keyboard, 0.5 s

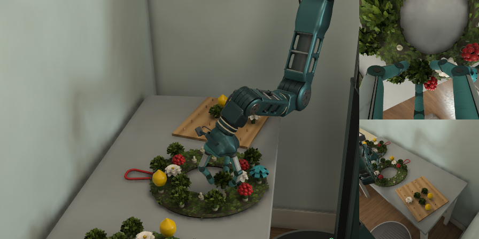R 75 761 1114, 0 100 0, 98 0 20, 51, tips 0 -33 152, 29 17 152, -29 17 152. Base. Camera 1695, -3 45 89, 100 7 0

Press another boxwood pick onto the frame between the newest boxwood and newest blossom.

> f15 x15
